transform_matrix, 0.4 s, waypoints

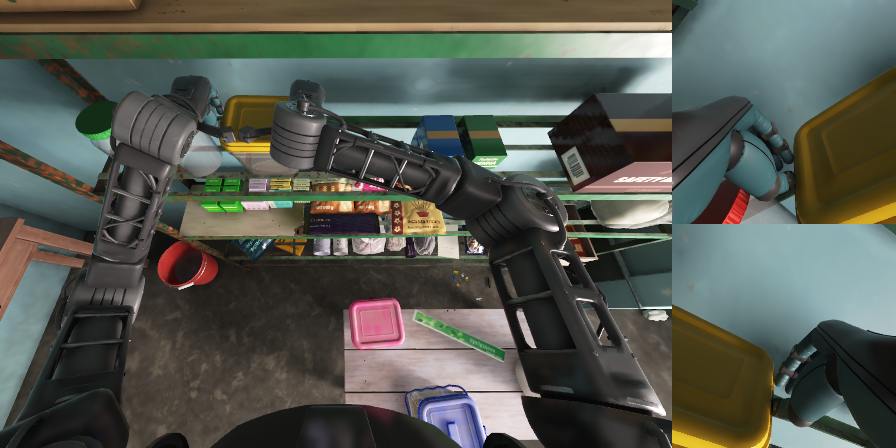R 623 74 1266, 40 9 -91, 91 -12 39, 13, tips 15 33 124, 21 61 125, 4 61 126, -12 61 122. L 619 263 1275, 39 12 -91, -91 -10 -40, 8, tips 14 -37 123, 20 -60 125, 4 -60 125, -13 -61 122. Base. Head 0 69. Camera 216 0 1652, 36 0 -93, 0 -100 0
right matrix: 0.078 0.912 0.403 0.623 0.989 -0.123 0.086 0.074 0.128 0.391 -0.911 1.266; gripper: 0.013; thumb: 0.015 0.033 0.124; index: 0.021 0.061 0.125; middle: 0.004 0.061 0.126; ring: -0.012 0.061 0.122
left matrix: 0.143 -0.911 0.386 0.619 -0.987 -0.103 0.124 0.263 -0.073 -0.398 -0.914 1.275; gripper: 0.008; thumb: 0.014 -0.037 0.123; index: 0.020 -0.060 0.125; middle: 0.004 -0.060 0.125; ring: -0.013 -0.061 0.122
base: 0.000 0.000 0.000
head: -0.001 1.200

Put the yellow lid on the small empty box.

right matrix: 0.065 0.928 0.366 0.625 0.993 -0.097 0.070 0.082 0.101 0.358 -0.928 1.262; gripper: 0.007; thumb: 0.015 0.040 0.123; index: 0.021 0.059 0.125; middle: 0.004 0.059 0.125
left matrix: 0.134 -0.927 0.349 0.623 -0.990 -0.109 0.090 0.263 -0.046 -0.358 -0.933 1.266; gripper: 0.010; thumb: 0.015 -0.035 0.124; index: 0.021 -0.060 0.125
